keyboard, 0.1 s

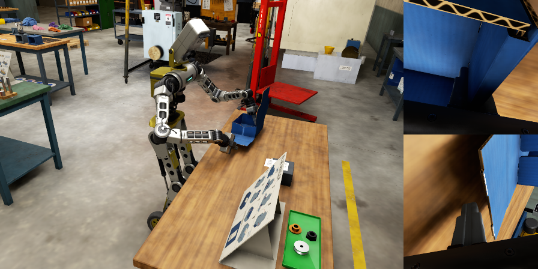R 233 858 1469, 58 61 54, 27 -77 58, 0. L 413 858 1824, 36 89 -28, 40 13 91, 9. Base. Camera 887, 2 47 88, 100 -4 0

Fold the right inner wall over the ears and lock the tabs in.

R> d4 w5 e1 L> i1 x8
